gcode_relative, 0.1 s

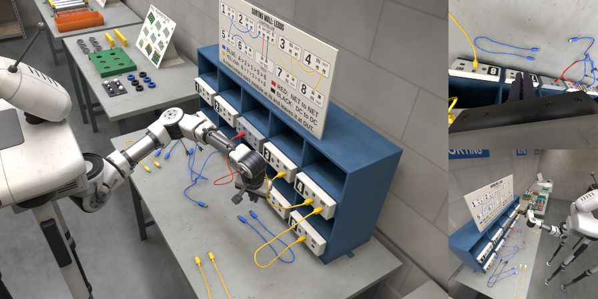R 723 -230 237, 24 23 -94, -57 82 6, 4. Base. Camera 176 -976 1173, 39 68 -62, 87 -50 0

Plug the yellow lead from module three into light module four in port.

G91 G1 X-11.3 Y8.3 Z-5.6 A0.5 B0.7 C2.8 S6.8
